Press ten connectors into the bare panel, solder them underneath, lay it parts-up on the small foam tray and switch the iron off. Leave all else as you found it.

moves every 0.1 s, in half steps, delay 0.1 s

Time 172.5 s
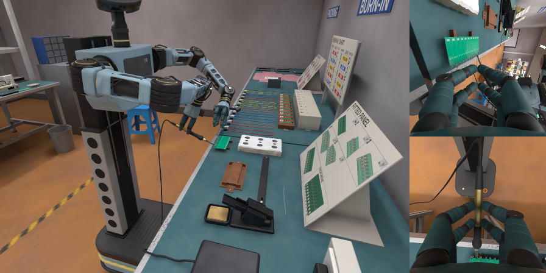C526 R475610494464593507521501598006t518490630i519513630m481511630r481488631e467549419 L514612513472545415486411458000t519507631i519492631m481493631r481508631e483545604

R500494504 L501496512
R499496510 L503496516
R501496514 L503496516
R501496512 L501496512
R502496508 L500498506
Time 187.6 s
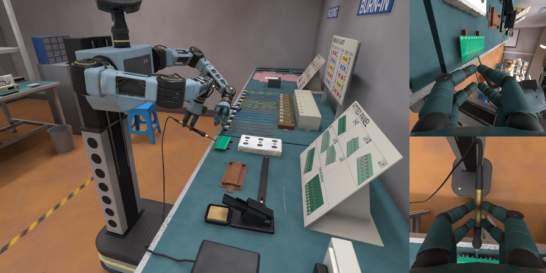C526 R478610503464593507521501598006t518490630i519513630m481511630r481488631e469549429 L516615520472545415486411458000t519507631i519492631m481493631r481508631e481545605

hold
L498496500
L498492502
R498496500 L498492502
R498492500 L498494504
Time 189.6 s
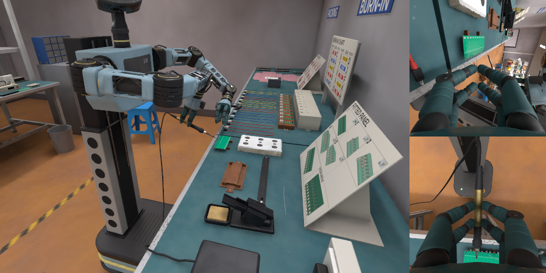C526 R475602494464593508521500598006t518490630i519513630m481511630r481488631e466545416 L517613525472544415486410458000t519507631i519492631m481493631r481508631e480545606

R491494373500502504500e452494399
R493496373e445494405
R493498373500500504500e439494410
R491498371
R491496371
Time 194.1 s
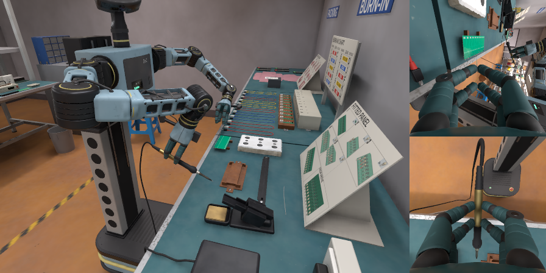C526 R470601423460591508522501598006t518490630i519513630m481511630r481488631e430542377 L517613524472545415486410458000t519507631i519492631m481493631r481508631e480545606

R505500630e578504542
R505500630502500498500e579504551
R505502630502500496500e581502559
R505502630
R505502630
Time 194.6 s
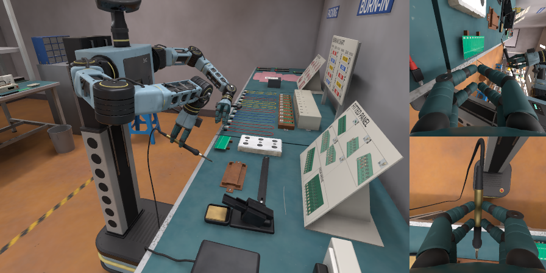C526 R472601451461592507521501598006t518490630i519513630m481511630r481488631e448543389 L517613524472545415486410458000t519507631i519492631m481493631r481508631e480545606

R505498630502500498500
R505500630502500496500
R505500628e563502596
R505502628502500496500
R505504622t501526484i499462473m499464475r499533479
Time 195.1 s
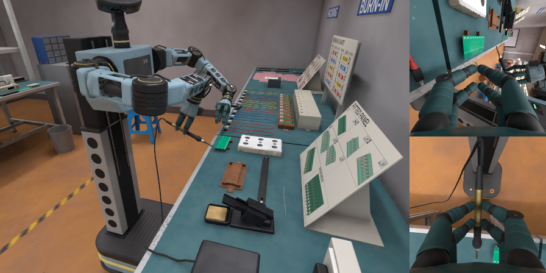C526 R474601480462592507521501598006t518490630i519513630m481511630r481488631e464544409 L517613525472545415486410458000t519507631i519492631m481493631r481508631e480545606

R506508614
R511516595
R514524573
R519532553
R520534539
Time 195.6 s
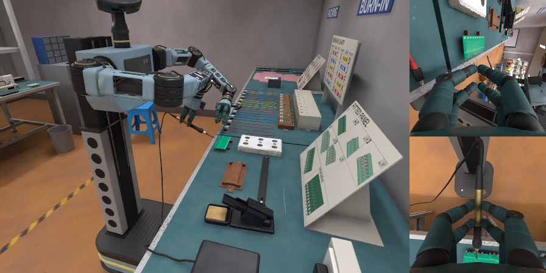C526 R476605502463592507521501598006t519490630i519513630m481511630r481488631e469548428 L517613525472544415486410458000t519507631i519492631m481493631r481508631e480545606

R513524523
R505512510
hold
R498500500500500498500
R498498498500500498500
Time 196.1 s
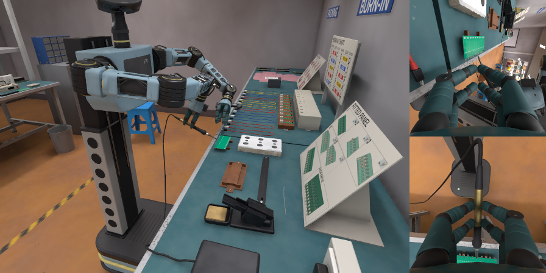C526 R479609506463593508521500598006t519490630i519513630m481511630r481488631e470549432 L517613525472544415486410458000t519507631i519492631m481493631r481508631e480545606

hold
hold
R498502500 L496500496
R500504502 L496504492
L495504490
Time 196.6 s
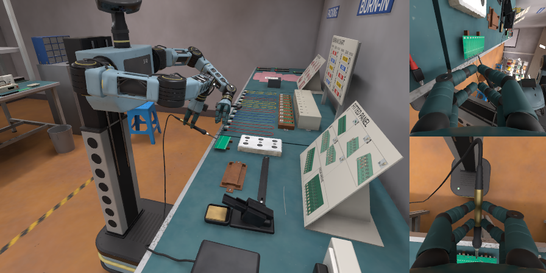C526 R479609506464593507521500598006t519490630i519513630m481511630r481488631e470550432 L517613524472544415486410458000t519507631i519492631m481493631r481508631e480545606

R500502500 L494506492
R498502500 L496504496
R496502500 L498504500
R496502498 L498504502
R496502498 L498506502
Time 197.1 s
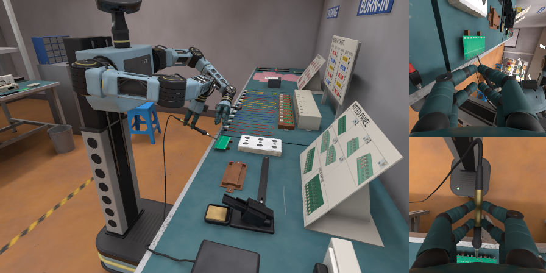C526 R479610507464593508521500598006t519490630i519513630m481511630r481488631e470550432 L517614523472544415486410458000t519507631i519492631m481493631r481508631e480546605

hold
hold
hold
L498496498
L498492496
L498492496
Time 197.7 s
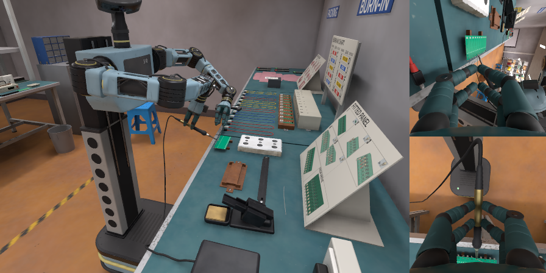C526 R479610507464593507521500598006t519490630i519513630m481511630r481488631e470550432 L517615524472544415486410458000t519507631i519492631m481493631r481508631e481546605

L498492496
hold
hold
L498500500
L498504502
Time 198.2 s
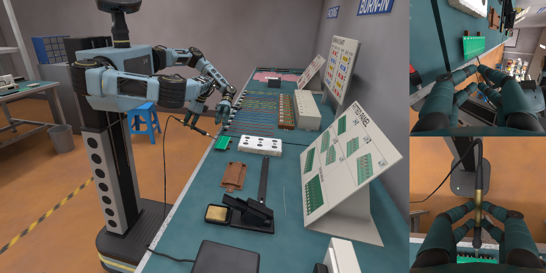C526 R479610507464593507521500598006t519490630i519513630m481511630r481488631e470550432 L517614523472544415486410458000t519507631i519492631m481493631r481508631e480546605

L498506502
L498504502
L498502500
L498500500
hold
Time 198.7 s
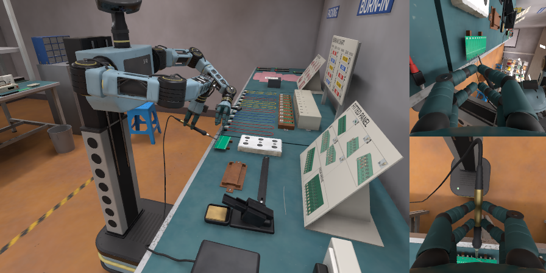C526 R479610507464593507521500598006t519490630i519513630m481511630r481488631e470550432 L517615524472544415486410458000t519507631i519492631m481493631r481508631e481546605

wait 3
L498498496
L496498496e508492494
L496498494e504494496
Le504498496
L496500496
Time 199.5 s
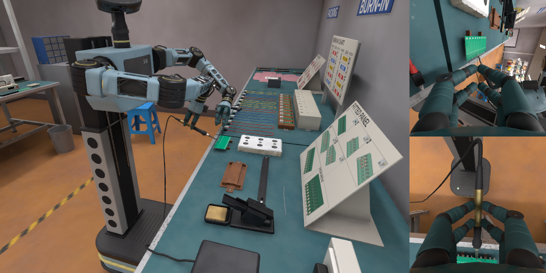C526 R479610507464593507521500598006t519490630i519513630m481511630r481488631e470550432 L517615523472544415486410458000t519507631i519492631m481493631r481508631e481545605

hold
hold
hold
hold
hold
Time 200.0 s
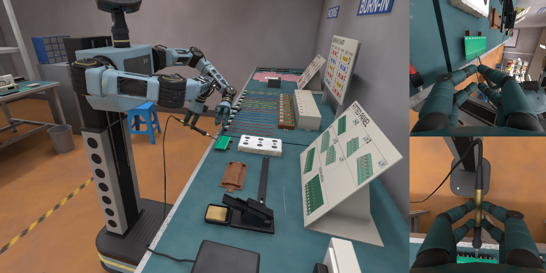C526 R479610507464593507521500598006t519490630i519513630m481511630r481488631e470550432 L517615523472544415486410458000t519507631i519492631m481493631r481508631e481545605

hold
hold
hold
hold
hold
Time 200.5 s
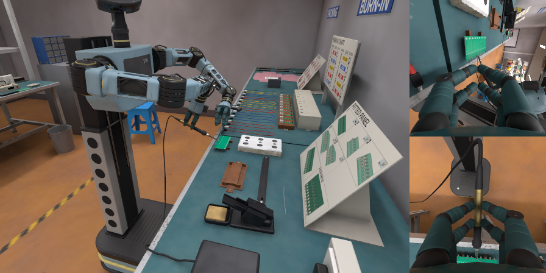C526 R479610507464593507521500598006t519490630i519513630m481511630r481488631e470550432 L517615523472544415486410458000t519507631i519492631m481493631r481508631e481545605

hold
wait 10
L498494498
L498490500
R498496500
R498492500 L498494504
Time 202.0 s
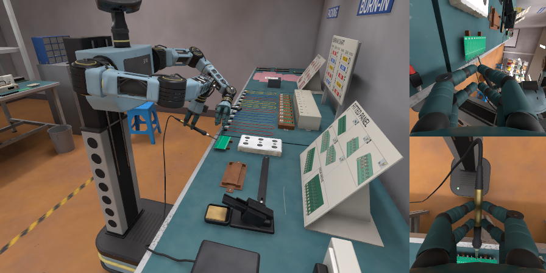C526 R479610507464593507521500598006t519490630i519513630m481511630r481488631e470550432 L517615523472545415486410458000t519507631i519492631m481493631r481508631e481545605

R498492502 L500496508
R500494504 L501496512
R501496510 L503494514
R503496514 L503494516
R501496512 L501496512
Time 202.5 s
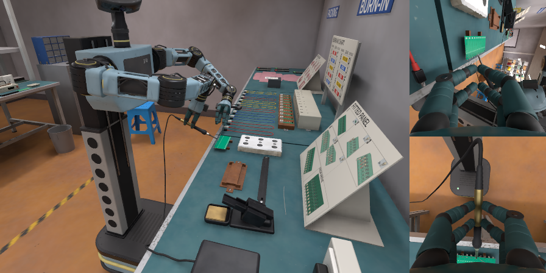C526 R479609508464593507521500598006t519490630i519513630m481511630r481488631e470550434 L518614525472545415486410458000t519507631i519492631m481493631r481508631e480545606

R500496508 L500496506
L498498502
hold
hold
R498500500 L496500496
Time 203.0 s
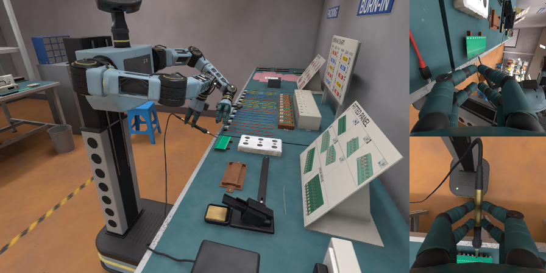C526 R480609510464593507521500598006t519490630i519513630m481511630r481488631e470550435 L518614527472544415486410458000t519507631i519492631m481493631r481508631e480545606

R498502500 L496502494
R498504500 L494502492
R498504500 L494502492
R498504500 L496504494
L498504498
